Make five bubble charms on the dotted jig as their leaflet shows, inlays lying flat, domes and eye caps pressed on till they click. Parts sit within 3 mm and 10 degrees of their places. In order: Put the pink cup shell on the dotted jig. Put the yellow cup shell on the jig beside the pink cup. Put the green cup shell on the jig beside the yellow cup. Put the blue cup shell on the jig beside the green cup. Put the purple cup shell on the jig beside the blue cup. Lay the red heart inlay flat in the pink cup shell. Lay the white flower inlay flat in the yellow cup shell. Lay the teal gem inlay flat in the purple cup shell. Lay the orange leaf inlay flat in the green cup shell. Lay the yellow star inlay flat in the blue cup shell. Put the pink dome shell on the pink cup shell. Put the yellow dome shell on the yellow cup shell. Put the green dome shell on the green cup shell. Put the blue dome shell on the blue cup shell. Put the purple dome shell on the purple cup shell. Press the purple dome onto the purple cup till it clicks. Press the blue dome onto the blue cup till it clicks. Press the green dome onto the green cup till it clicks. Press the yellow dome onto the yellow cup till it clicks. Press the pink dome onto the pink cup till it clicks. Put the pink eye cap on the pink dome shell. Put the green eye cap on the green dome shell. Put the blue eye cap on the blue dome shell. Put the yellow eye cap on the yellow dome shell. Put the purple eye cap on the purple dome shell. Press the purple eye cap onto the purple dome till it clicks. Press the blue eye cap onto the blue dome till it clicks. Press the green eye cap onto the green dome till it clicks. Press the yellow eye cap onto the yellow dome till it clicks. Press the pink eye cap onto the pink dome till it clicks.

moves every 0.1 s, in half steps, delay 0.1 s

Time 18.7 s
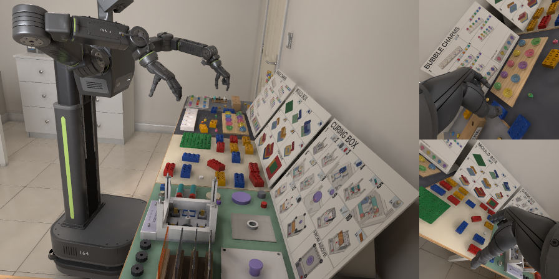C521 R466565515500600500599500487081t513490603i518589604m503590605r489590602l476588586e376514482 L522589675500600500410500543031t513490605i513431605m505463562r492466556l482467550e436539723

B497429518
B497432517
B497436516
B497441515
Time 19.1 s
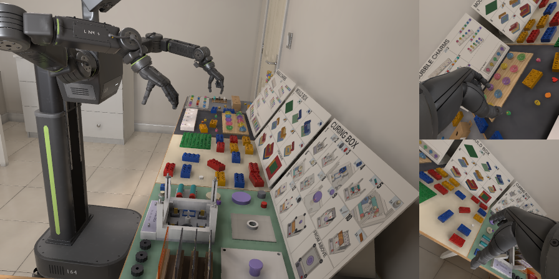C521 R465565490500600500600500492081t513490603i518589604m503590605r489590602l476588586e377514453 L513589653500600500408500539031t513490605i513431605m505463562r492466556l482467550e425539697

B497447513
B497453512
B498460510
B499468508
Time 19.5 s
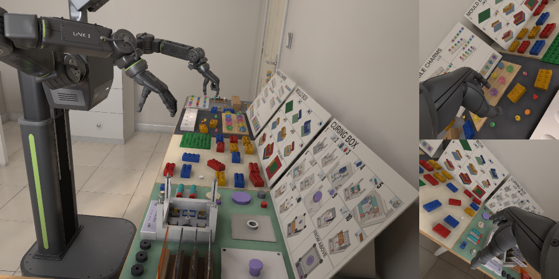C521 R466565471500600500600500496081t513490603i518589604m503590605r489590602l476588586e379514431 L507589636500600500406500535031t513490605i513431605m505463562r492466556l482467550e418539677

B499476506
B499484504
B499492502
hold
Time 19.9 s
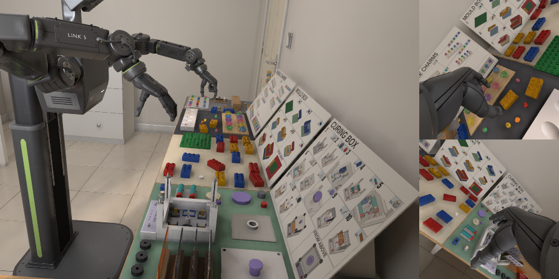C521 R467565462500600500600500498081t513490603i518589604m503590605r489590602l476588586e380514421 L505589628500600500406500533031t513490605i513431605m505463562r492466556l482467550e415539667

hold
hold
hold
hold
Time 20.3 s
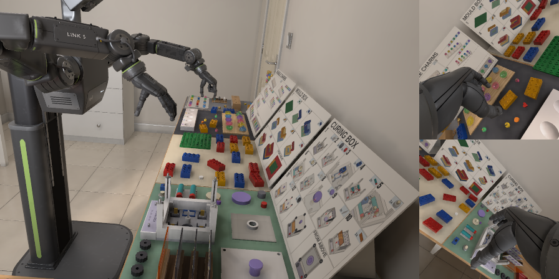C521 R466565463500600500600500498081t513490603i518589604m503590605r489590602l476588586e380514420 L505589629500600500406500533031t513490605i513431605m505463562r492466556l482467550e414539666

hold
hold
L510506499
L524512497
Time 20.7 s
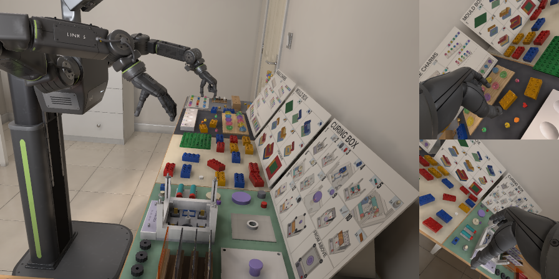C521 R466565462500600500600500498081t513490603i518589604m503590605r489590602l476588586e380514420 L505589628500600500406500533031t513490605i513431605m505463562r492466556l482467550e414539666

L545526492
L567538489
L589550485
L605558483
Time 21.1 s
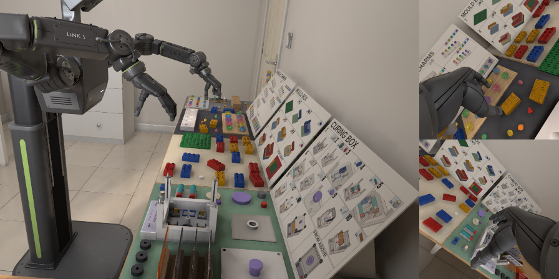C521 R466565462500600500600500498081t513490603i518589604m503590605r489590602l476588586e380514420 L512593627500600500406500533031t513490605i513431605m505463562r492466556l482467550e420538664

L605558483
L593554485e588522437
L569544488e567520448
L548534493
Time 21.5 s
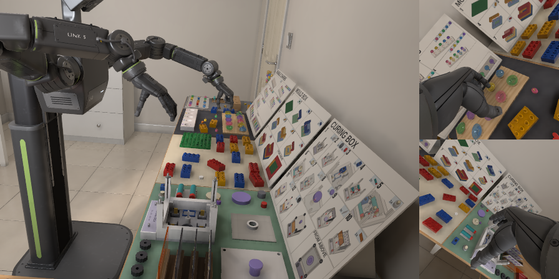C521 R467565462500600500600500498081t513490603i518589604m503590605r489590602l476588586e380515421 L528603625499600500406499533031t513490605i513431605m505463562r492466556l482467550e437541653

L526526496
L512520498
L504514499
hold
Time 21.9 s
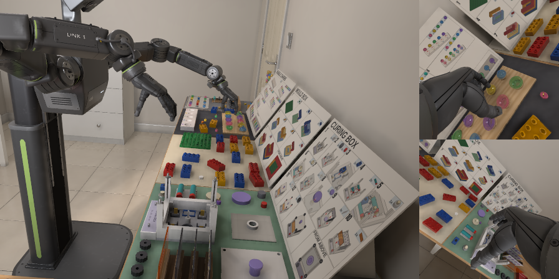C521 R466565462500600500600500498081t513490603i518589604m503590605r489590602l476588586e380515421 L532606624500600500406500533031t513490605i513431605m505463562r492466556l482467550e440542650

hold
hold
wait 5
L501498504500510500500
L505500505500516500500
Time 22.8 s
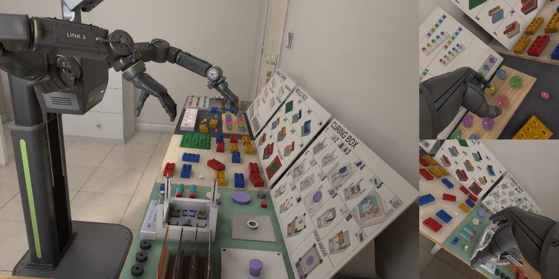C521 R466565462500600500600500498081t513490603i518589604m503590605r489590602l476588586e380515421 L532607624500600500406500533031t513490605i513431605m505463562r492466556l482467550e441543650

L505512505500518500500
L505526503
L500544502
L498552500
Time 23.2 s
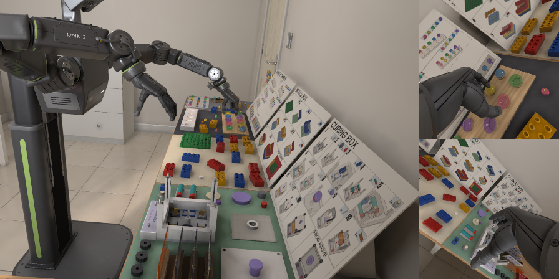C521 R466565462500600500600500498081t513490603i518589604m503590605r489590602l476588586e380515421 L533608625500600500408500540031t513490605i513431605m505463562r492466556l482467550e441546649

L498552498
L498546500
L498536500
L498526500
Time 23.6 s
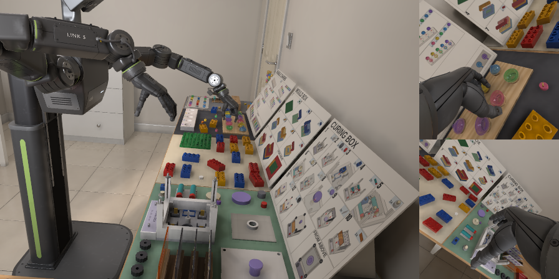C521 R466565462500600500600500498081t513490603i518589604m503590605r489590602l476588586e380515421 L533616625500600500409500541031t513490605i513431605m505463562r492466556l482467550e443550648

hold
hold
hold
hold
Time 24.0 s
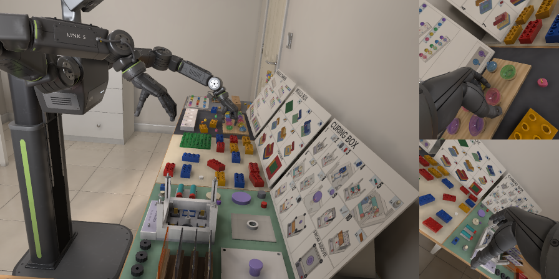C521 R466565462500600500600500498081t513490603i518589604m503590605r489590602l476588586e380515421 L533620625500600500409500541031t513490605i513431605m505463562r492466556l482467550e443552648

Lt500497500i500503500
Lt500495500i500505500
hold
Lt500495500i500505500
Lt500496500i500505500
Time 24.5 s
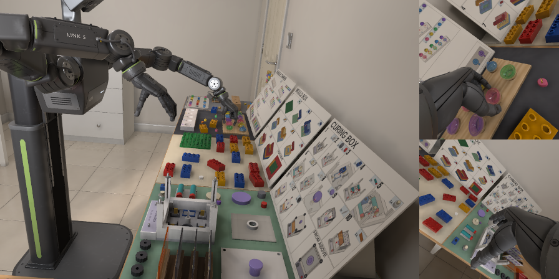C521 R466565462500600500600500498081t513490603i518589604m503590605r489590602l476588586e380515421 L533620625500600500409500541023t513485605i513436605m505463562r492466556l482467550e443552648

Lt500496500i500505500
Lt500495500i500505500
Lt500497499i500503499
Lt500492498i500508498m500500498r500500498l500500498
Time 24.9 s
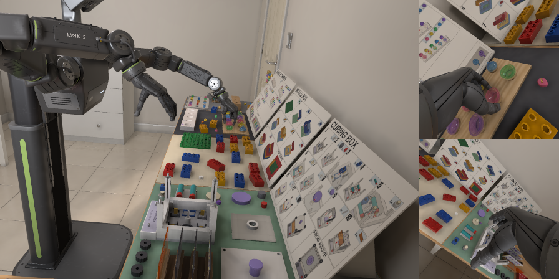C521 R466565462500600500600500498081t513490603i518589604m503590605r489590602l476588586e380515421 L533620625500600500409500541019t513483605i513439606m505463562r492466556l482467550e443552648

Lt501491498i501509498m500500497l501500498
Lt501490498i501509498r500500497
Lm500500497l501500498
Lr500500498
